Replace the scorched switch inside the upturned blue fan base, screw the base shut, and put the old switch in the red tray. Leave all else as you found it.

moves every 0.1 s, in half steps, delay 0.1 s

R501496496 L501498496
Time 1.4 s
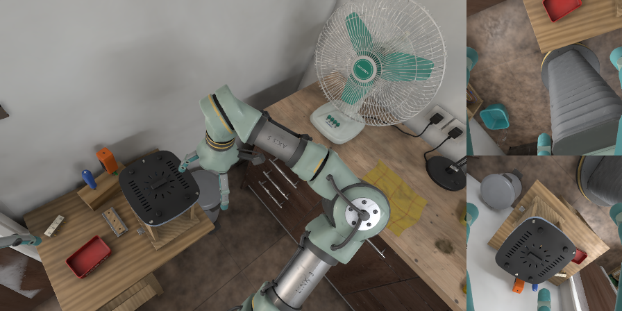C556 R508649334500600500434500424142t500418647i571541647m429541647e567602297 L402657277500600500565500576142t500582647i571459647m429459647e393610208

R501492496 L501492496
R501480496e495482503 L501480496e501486504
R501462496e495464503 L501462496e501468504
R501442496e495446503 L501444496e503450505
R501428496e492436500 L501430496e507438505
R501428496e492436500 L501430496e507438505
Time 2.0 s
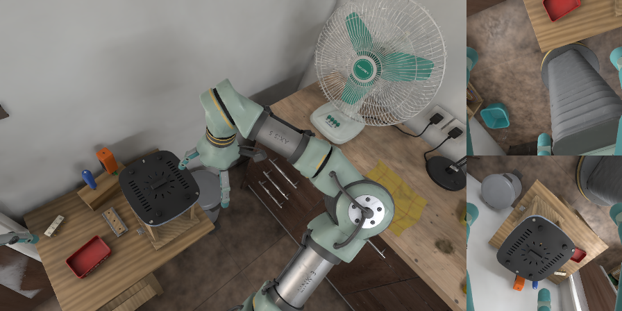C556 R508645334500600500434500424142t500418647i571541647m429541647e567598297 L402652277500600500565500576142t500582647i571459647m429459647e393606208

R501434496e493438503 L501434496e505440505
R500440498e495442505 L501438496e501444504
R500442498e495442505 L499442496e501444504
R500448498e498448508 L499448496e497450506
R501462496e500460508 L499464496e495462505
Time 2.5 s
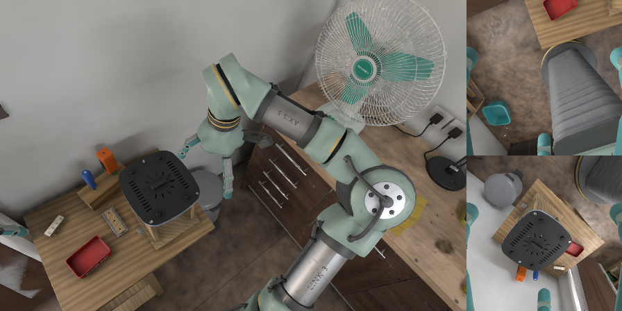C556 R508632334500600500435500424142t500418647i571541647m429541647e567586296 L403640277500600500565500576142t500582647i571459647m429459647e393593208

hold
hold
hold
hold
hold
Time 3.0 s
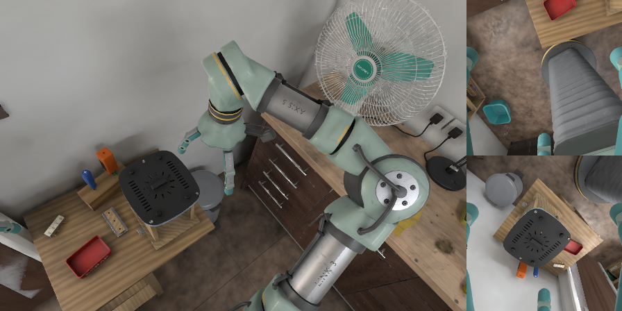C556 R509628335500600500435500424142t500418647i571541647m429541647e567581297 L402636277500600500565500576142t500582647i571459647m429459647e392588208

hold
B501497496
L501496496 B505490486
B509479472
B514468458
B517457446
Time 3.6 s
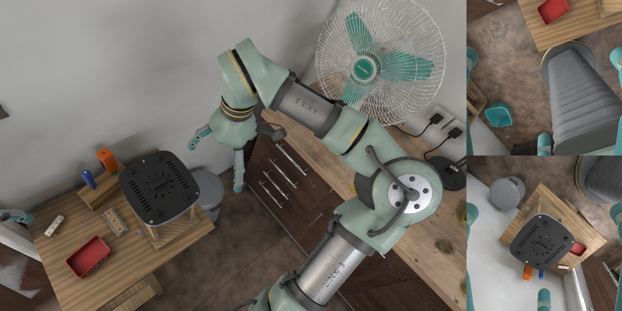C556 R514627336501600501432501427142t500418647i571541647m429541647e572581298 L406635282500600501568499573142t500582647i571459647m429459647e394588216

B521449436
B522443428
B523440422
B523438420
B524439421
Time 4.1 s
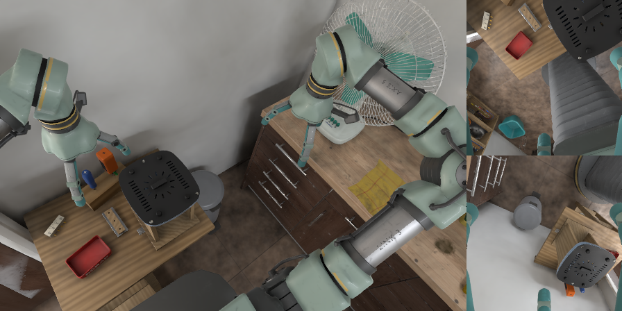C556 R562628357500600500415500447142t500418647i571541647m429541647e604581304 L444636333500600499584500554142t500582647i571459647m429459647e412588263

B523441425
B521446430
B518453439
B515462450
R492492490 B512472464
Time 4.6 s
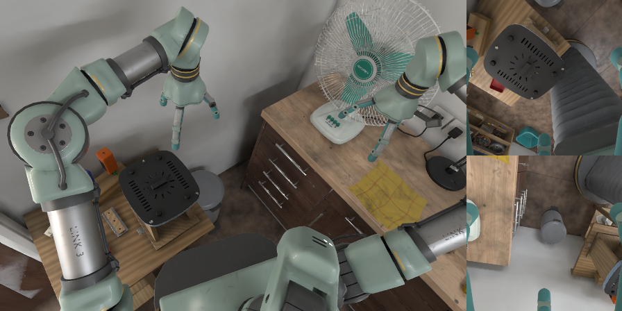C556 R612628363500600500405500469142t500418647i571541647m429541647e640581300 L491636368499600499595501531142t500582647i571459647m429459647e444588310

B508483478
hold
hold
hold
hold
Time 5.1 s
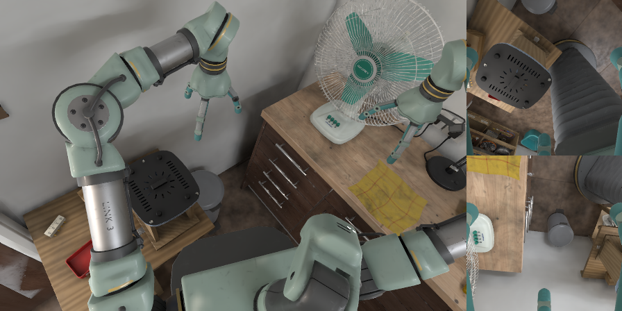C556 R621627362500600500403500474142t500418647i571541647m429541647e650580298 L501635373500600500596500526142t500582647i571459647m429459647e454588321

hold
hold
hold
hold
hold
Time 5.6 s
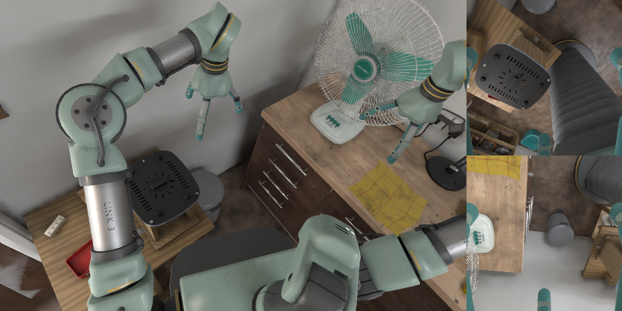C556 R623628362500600500403500474142t500418647i571541647m429541647e650581298 L502635374500600500597501526142t500582647i571459647m429459647e455588322

hold
hold
hold
hold
Rt500502500i499499500m501499500 L471506492500470500500t500498500i498501500m502501500
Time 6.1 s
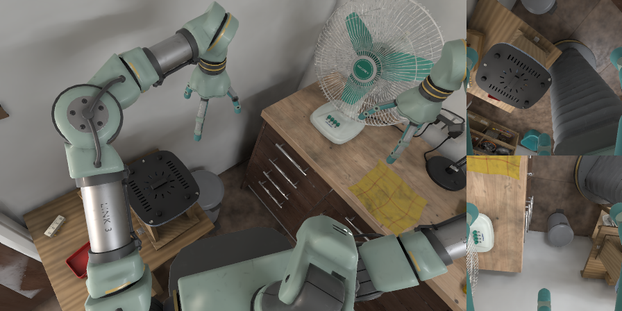C556 R622627362500600500403500474142t500418647i571541647m429541647e650581298 L502635374500600500596500526142t500582647i571459647m429459647e455588322

Rt500510500i492495500m508495500 L440514484500440500500t500490500i491505500m509505500
Rt500512500i490494500m510494500 L412522479500412500500t500488500i490506500m510506500
Rt500511500i491495500m509495500 L403526477500402500500t500489500i490506500m510506500
Rt500507499i491495499m509495499 L403528477500400500500t500492500i491505500m509505500
Rt500506500i491495500m509495500 L404528479500398500500t500494500i490506500m510506500
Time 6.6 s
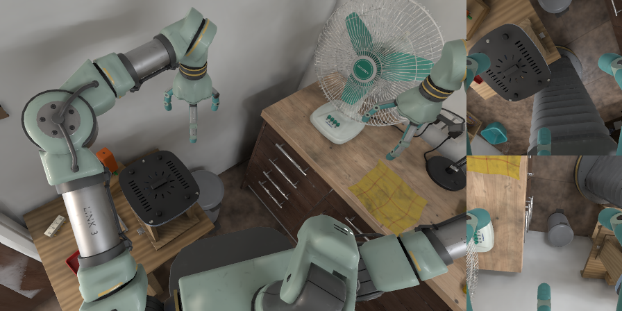C556 R622627362500600500403500474123t500431647i560535647m440535647e650581298 L489639371500600500576500565122t500569647i560466647m440466647e445590319

Rt500505500i491495500m509495500 L406526480500398500500t500495500i490506500m510506500
Rt500506500i490494500m510494500 L407526478500398500500t500495500i490506500m510505500
Rt500507500i490494500m510494500 L405526477500398500500t500493500i490506500m510506500
Rt500508500i490494500m510494500 L405526477500400500500t500492500i490506500m510506500
Rt500508500i490494500m510494500 L405526477500400500500t500492500i490506500m510506500
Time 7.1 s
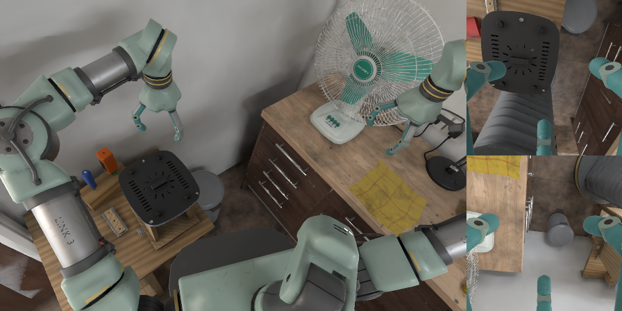C556 R622628362500600500403500474094t500441647i546526647m454526647e650581298 L471645367500600500518500598093t500560647i545474647m455474647e429595313

Rt500508500i490494500m510494500 L404526479500400502500t500492500i496502500m504502500
Rt500508500i490494500m510494500 L405528477500398502500t500491500i496502500m504502500
Rt500508500i489494500m511494500 L404528479500398502500t500491500i497502500m503502500
Rt500511500i489494500m511494500 L405528477500398500500t500498500i498501500m501501500
Rt500512500i495497500m505497500 L404526479500398500500t500493499i488507498m512507498
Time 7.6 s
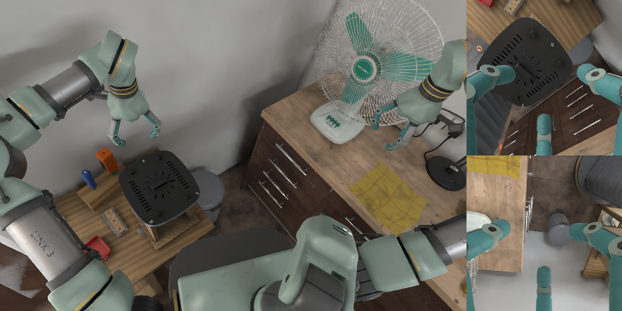C556 R622627362500600500403500474064t500453647i531518647m469518647e650581298 L453650364500600500452500588072t500546647i537479647m463478647e417600305

Rt500512500i495498500m505498500 L405526477500398500500t500497500i499501500m502501500
Rt500512500 L405526477500400500500t500495500
Rt500506499i490494497m510494497 L405526477500400500500
Rt500503500i499499500m501499500 L404526479500400500500
Rt500502500 L406526480500398500500m499499500
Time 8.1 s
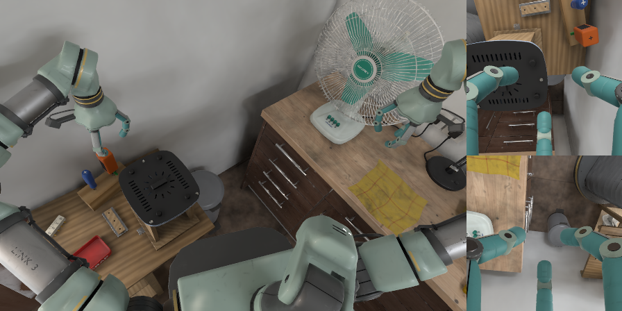C556 R622627362500600500403500474039t500469646i522513646m478513646e650581298 L434656360500600500407500537065t500542647i535480647m465480647e407607297

L410526480500404500500
L434520483500428502500
hold
hold
L498498498500496500500
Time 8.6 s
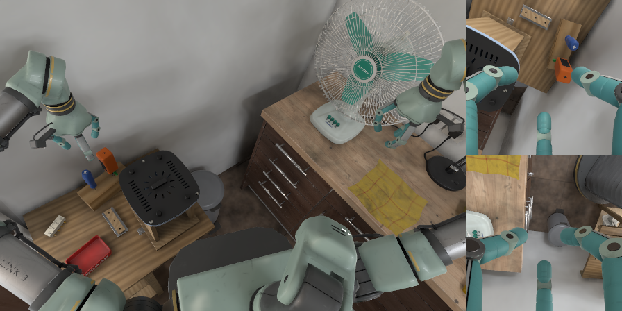C556 R621627362500600500403500474042t500471647i525514647m475514647e650581298 L421660357500600500401500487066t500541647i535480647m465480647e401612290

hold
hold
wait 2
R497494493 L499496496
hold
hold
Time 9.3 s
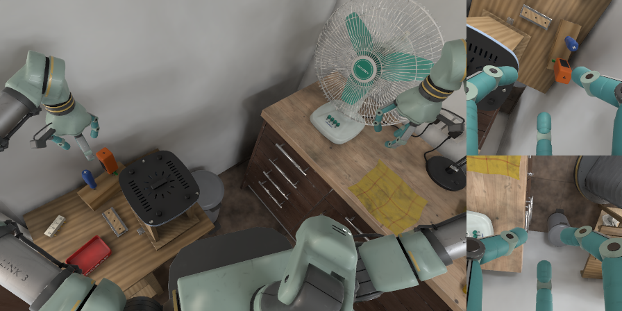C556 R622627362500600500403500474042t500471647i525514647m475514647e650581298 L421660357500600500401500486066t500541647i535480647m465479647e401612290

L499496496
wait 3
R501498496
R503498494502500502500
R505498493503500507500
R508498491504500511500
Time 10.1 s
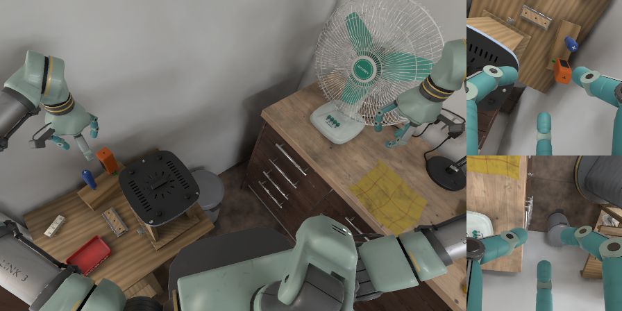C556 R621627362500600500403500474042t500471647i525514647m475514647e650581298 L420660357500600500401500486066t500541647i535480647m465479647e401612290

R510500490507498514500
R513500488509498516500
R513504488510498520500
R513504488510496522500
R509506487511494527500
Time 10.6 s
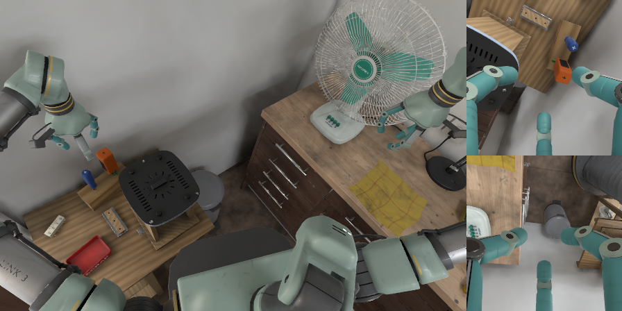C556 R623627360491599504404493473042t500471647i525514647m475514647e655586294 L420660357500600500401500486066t500541647i535480647m465479647e401612290

R506506489513492529500
R500508490514490531500
R495508493516488534500
R489508496517486536500
R480506498519482536500
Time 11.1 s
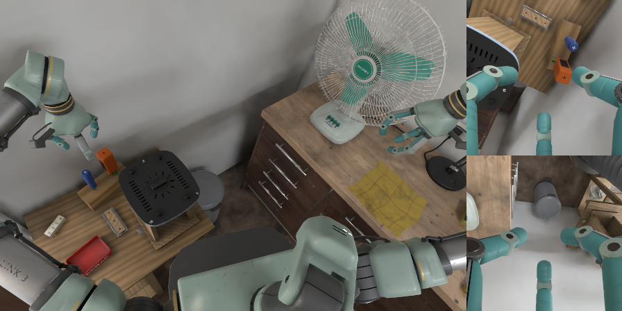C556 R624629359471595512409476467042t500471647i525514647m475514647e664600291 L420660357500600500401500486066t500541647i535480647m465479647e401612290

R471502502521478539500
R460498506523476537500
R449492508525472538500
R437486510527468538500e506598560
R427478510528464536500e498596573
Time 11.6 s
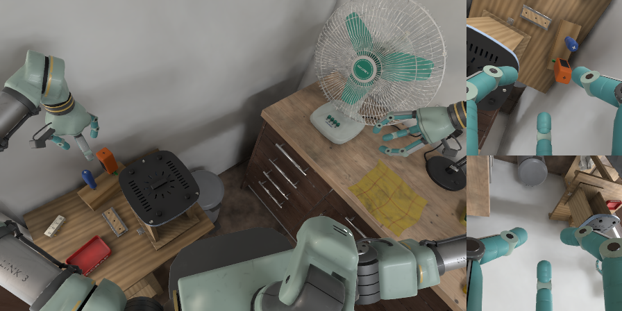C556 R617630360446582518423460450042t500471647i525514647m475514647e671620295 L421660357500600500401500486066t500541647i535480647m465479647e401612290

R417472508528460534500e487590589
R410470511529456528500e474578603 Le502500502
R400480519528450522500e463570617
R389500533528446514500e446554630 Le502498502
R377524543524440503500e432538637 Le501506506
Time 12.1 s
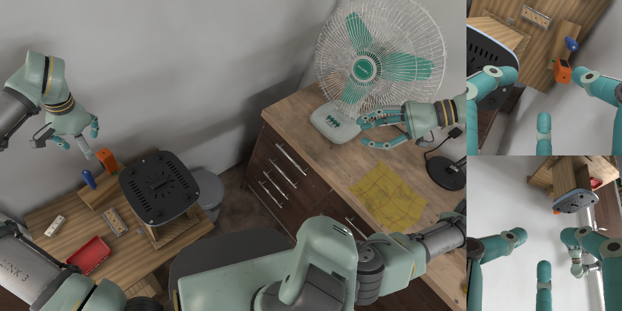C556 R602625363425565515449458425042t500471647i525514647m475514647e668636310 L421660357500600500401500486066t500541647i535480647m465479647e401612290

R374542549522440492500e425522632
R373548544521442486500e418502627
R370548538522442480500e414488618
R370544527525442476500e407474608 Le502500502
R374540520526442472500e403460599
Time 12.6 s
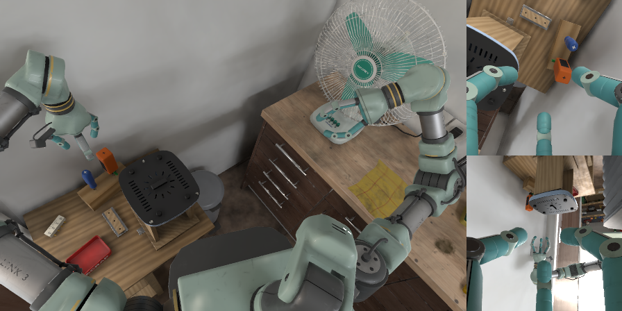C556 R580631371424565496479470407042t500471647i525514647m475514647e654641335 L420660357500600500401500486066t500541647i535480647m465479647e400613290

R379538513528444471500e403450587
R386534508529446469500e401442578
R397530504529448467500e401432566
R408526502529452465500e403428556
R420526501528454463500e406424545
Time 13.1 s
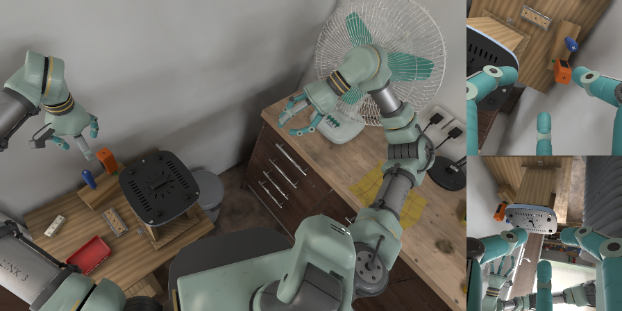C556 R555641375445582482516489402042t500471647i525514647m475514647e635631352 L420660357500600500401500486066t500541647i535480647m465479647e401612290

R431522499527458465500e410424535
R443518501527460465500e415428526
R455514501525464466500e421428517
R465510503523468466500e427430510
R473508505523472468500e431438507
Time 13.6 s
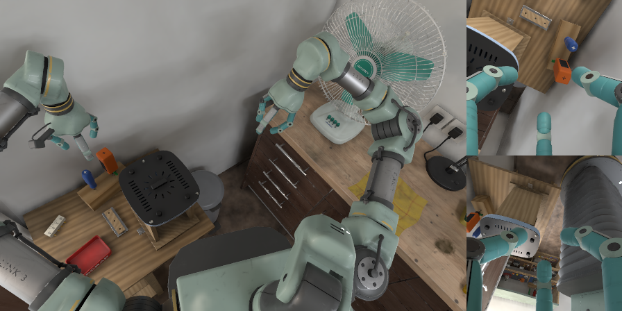C556 R542646375472595486543499410042t500471647i525514647m475514647e619617359 L420660357500600500401500486066t500541647i535480647m465479647e400612290

R478504506520476471500e438444502
R484502507517480475500e447452500
R491500506514484478500e456458497
R495500505512486482500e462466497
R498498502509490485500
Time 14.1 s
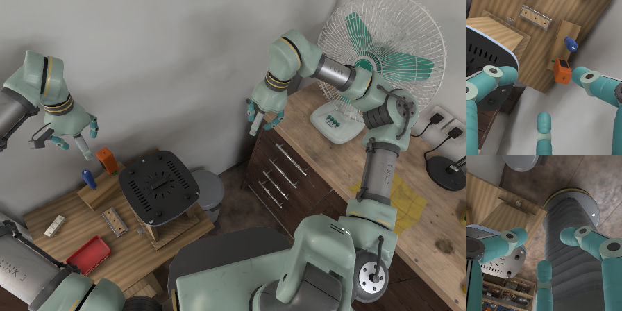C556 R538647377491599494556500417042t500471647i525514647m475514647e607605359 L420660357500600500401500486066t500541647i535480647m465479647e400612290

R500498500506492489500
R500498500
hold
hold
R502498498502500500500
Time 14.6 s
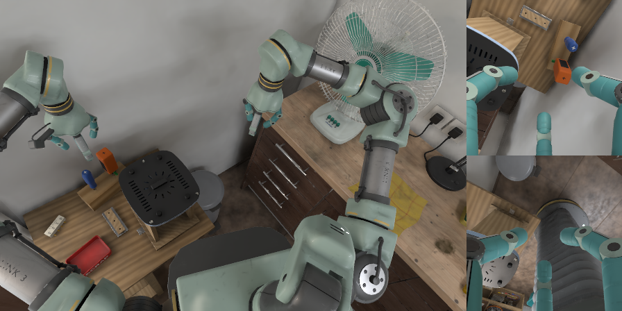C556 R537647378500600499561499421042t500471647i525514647m475514647e604601358 L420660357500600500401500486066t500541647i535480647m465479647e400613290

hold
hold
L496530532500492500500
L489566565500484500500
L483598595500478500500
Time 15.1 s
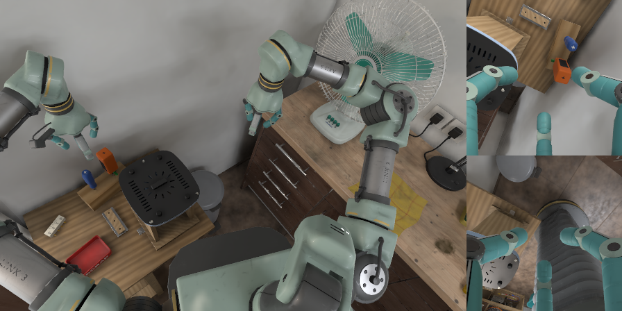C556 R537647378500600500561500421042t500471647i525514647m475514647e604601358 L420661358500600500401500485066t500541647i536480647m465479647e401613290

L481610606500476500500
L482616602500474500500
L483622588502476502500
L488632561
L493636533
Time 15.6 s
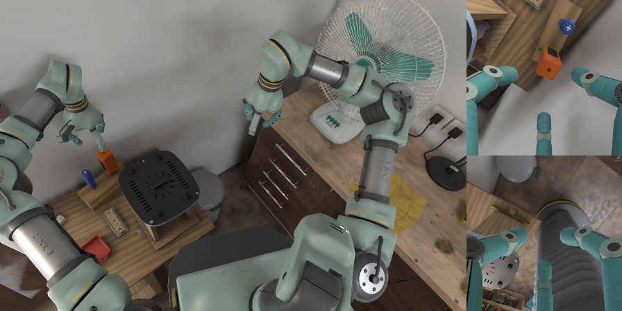C556 R537648378500600500561500421042t500471647i525514647m475514647e604601358 L416684378501600499405500469066t500541647i536480647m465479647e408625306

L497604514502496500500
L502560502
hold
hold
L503498496
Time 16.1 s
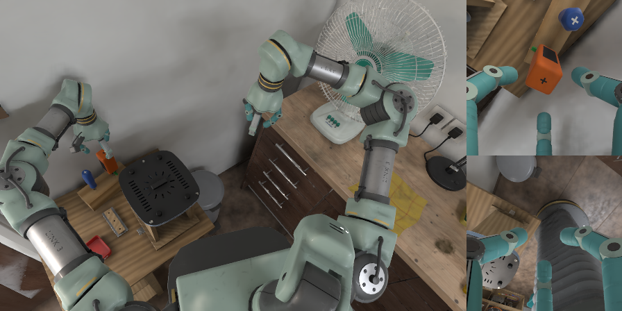C556 R537647378500600500561500421042t500471647i525514647m475514647e604601358 L415700381500600500406500467066t500541647i536480647m465479647e410636311

hold
hold
L502520498500496500500
L504544501500492500500
L506572501
L504588501
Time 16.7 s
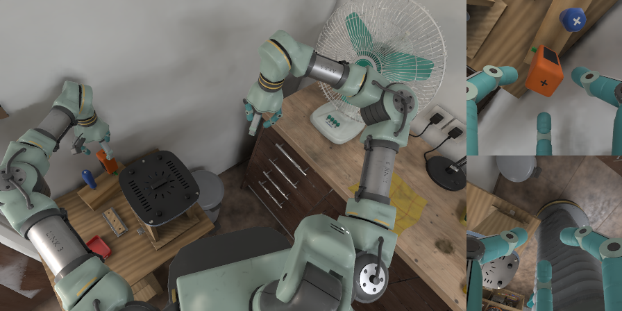C556 R537647378500600500561500421042t500471647i525514647m475514647e604601358 L415702381500600500406500465066t500541647i536480647m465479647e410637311

L502596498
L501598496
L503594496
L503586496
L503568496
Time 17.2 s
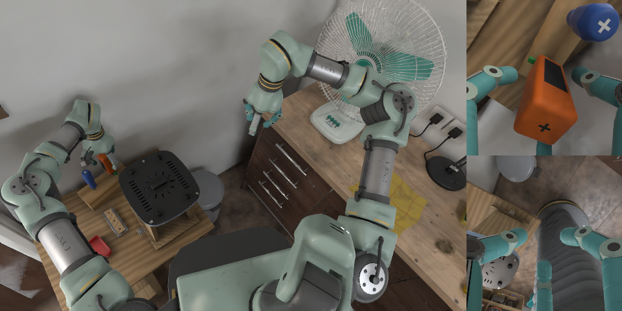C556 R537647378500600500561500421042t500471647i525514647m475514647e604601358 L415721382500600499407500463066t500541647i536480647m465479647e412648312

L503548496
L500526498
hold
hold
L503498496
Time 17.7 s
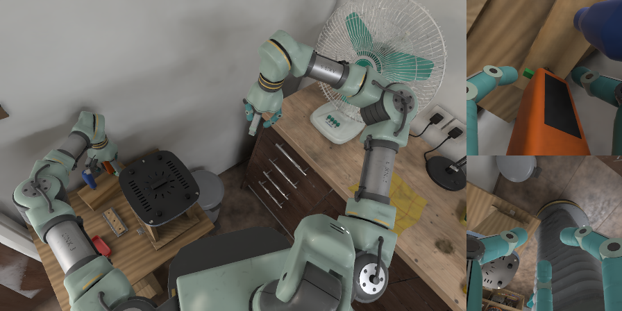C556 R537647378500600500561500421042t500471647i525514647m475514647e604601358 L415731382500600500407500463066t500541647i536480647m465479647e414654313

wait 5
R505498497
L503496496
hold
hold
hold
Lt500495500i496502500m504502500
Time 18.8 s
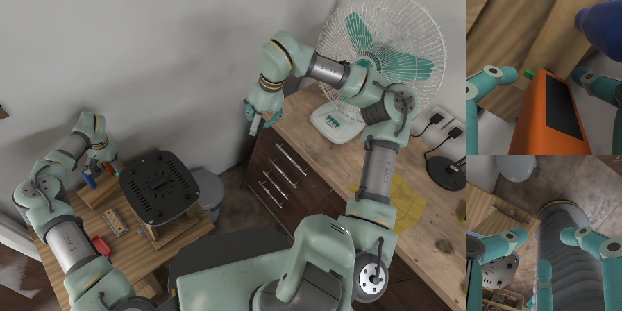C556 R538647378500600500561500421042t500471647i525514647m475514647e604601358 L416731382500600500407500463066t500541647i536480647m465479647e414654313

Li495502500m505503500
Lt500494500i495502500
Lt500494500i495503500m505503500
Lt500494500i495503500m505503500
Lt500494500i495503500m505503500
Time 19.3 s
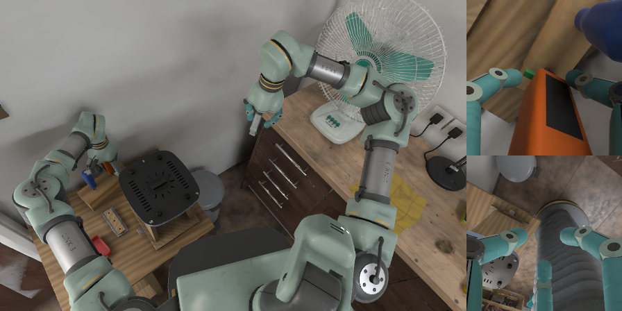C556 R538647378500600500561500421042t500471647i525514647m475514647e604601358 L416731382500600500407500463052t500534647i530483647m470483647e414654313

Lt500494500i495503500m505503500
Lt500500499i495503500m500501500
Lt500500499i495503499
Li495503500m500501499
Li495503500
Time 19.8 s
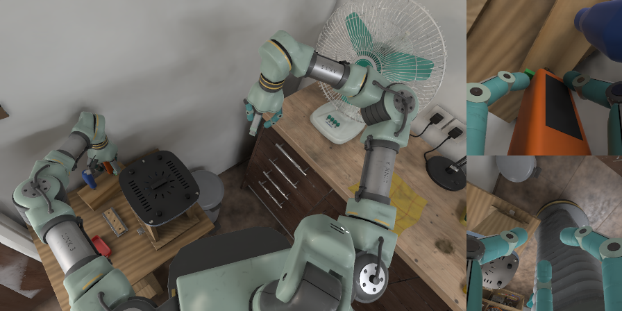C556 R538647378500600500561500421042t500471647i525514647m475514647e604601358 L416731382500600500407500463045t500532647i523487647m472483647e413654313

hold
Lt500490497i489507494m514508495
Lt500479492i477513486m527515487
L502494498t500471486i469518477m536520478
L502484498t500472487i470517479m534520480
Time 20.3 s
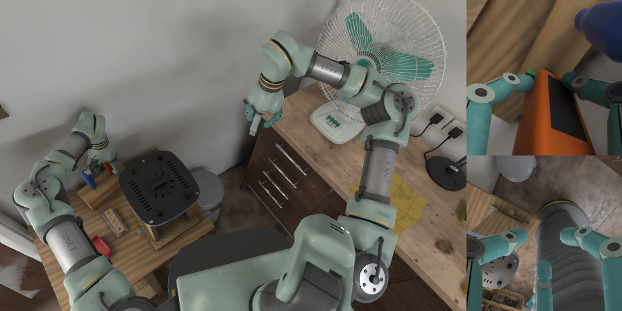C556 R538647378500600500561500421042t500471647i525514647m475514647e604601358 L416731382500600500407500463038t500530646i519490646m474484646e414654313

L502470498m532521480
L502446498t500474488
L502424498i470516479
L501402496
L501386496
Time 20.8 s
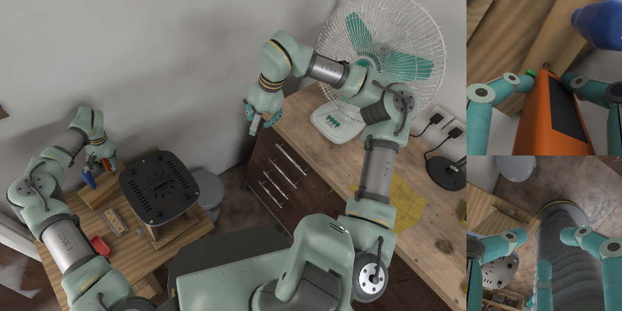C556 R538647378500600500561500421042t500471647i525514647m475514647e604601358 L416724382500600499407500463037t500529646i518490645m475484646e412651312

R502498498 L503366496
L502350498
L502336498
L503330496m531522480
L503328496
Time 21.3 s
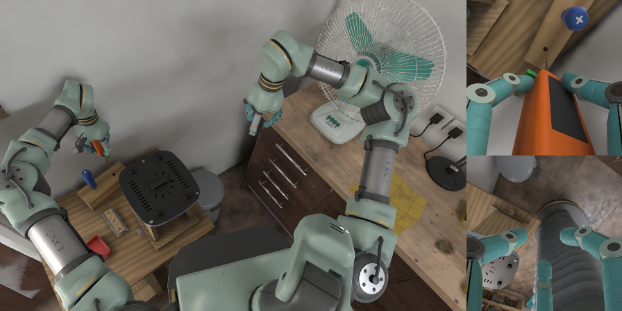C556 R538648378500600500561500421042t500471647i525514647m475514647e604601358 L416698382500600500407500463037t500529646i518490645m475484646e410636311

L503328496
L505330497
L513334494500502500500
L546362483500518500500
L584398468500536500500
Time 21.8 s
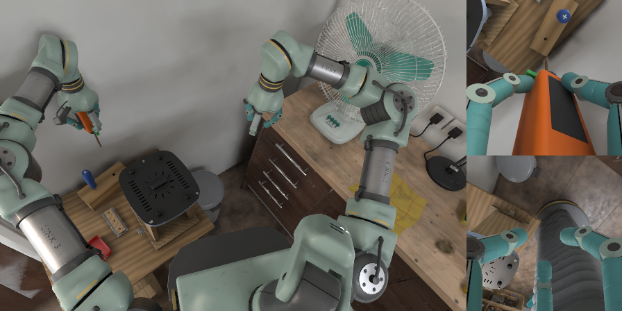C556 R538648378500600500561500421042t500471647i525514647m475514647e604601358 L416669382500600500407500463037t500529646i518490645m475484646e414617311

L621442453500554500500i471515479m531523480
L643470445498564500500
L654486443498568500500
L652496444498568498500
L621516455498554498500
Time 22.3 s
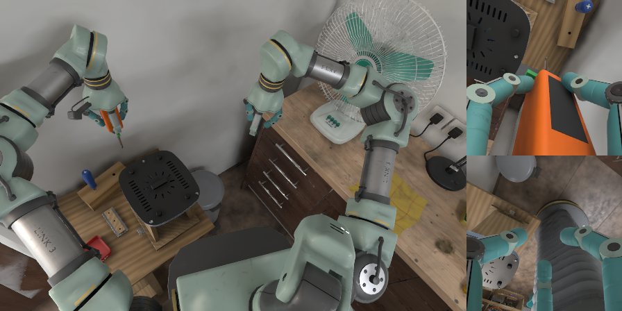C556 R538647378500600500561500421042t500471647i525514647m475514647e604601358 L440656373500600499400500500037t500529646i518490645m475485646e415608308

L584534468498536498500
L543534480500518498500
L518522489500508498500
hold
Li471515480m530524480
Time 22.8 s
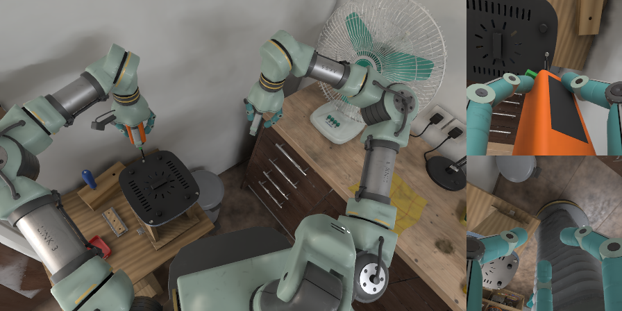C556 R538648378500600500561500421042t500471647i525514647m475514647e604601358 L453661369501600499402501520037t500529646i518490645m475485646e416611310

hold
hold
L499500496
L497506495
L495510495
L497512495
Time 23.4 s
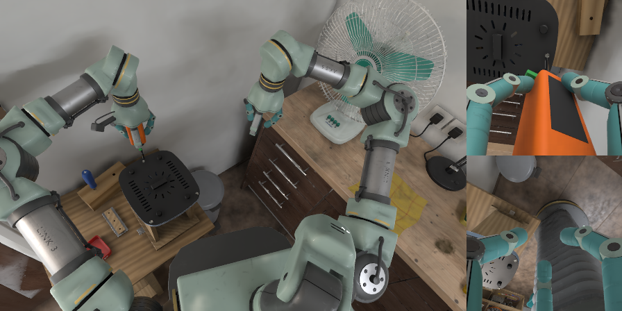C556 R538648378500600500561500421042t500471647i525514647m475514647e604601358 L453662368501600499402501521037t500529646i518490645m474485646e415611310

L499514496
L500516498
hold
hold
hold
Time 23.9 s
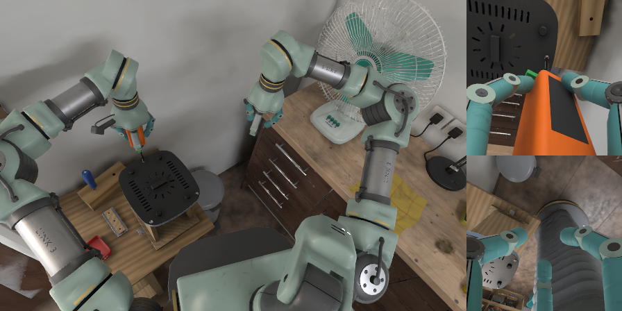C556 R538647378500600500561500421042t500471647i525514647m475514647e604601358 L453664368501600499402501521037t500529646i518490645m474485646e414613309

hold
L500510498
hold
hold
hold
